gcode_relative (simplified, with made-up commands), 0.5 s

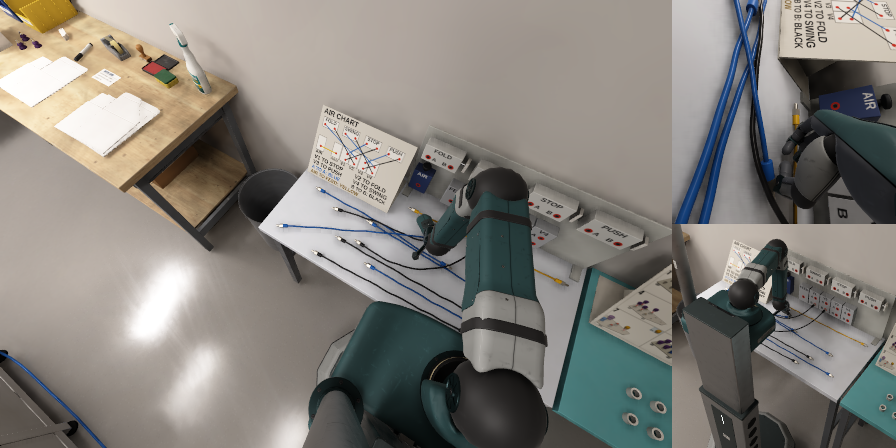R 573 133 853, 35 -32 -88, 67 74 0, 2, tips 13 36 104, 18 62 107, 7 44 73. Base. Camera -8 205 1846, 38 22 -90, 50 -86 0

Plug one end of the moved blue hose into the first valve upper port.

G91 G1 X0.3 Y-0.1 Z1.7 A0.0 B0.0 C0.0 S17.3
M100 (thumb) 6.2 -7.8 0.4
M100 (index) -1.0 -0.3 0.1
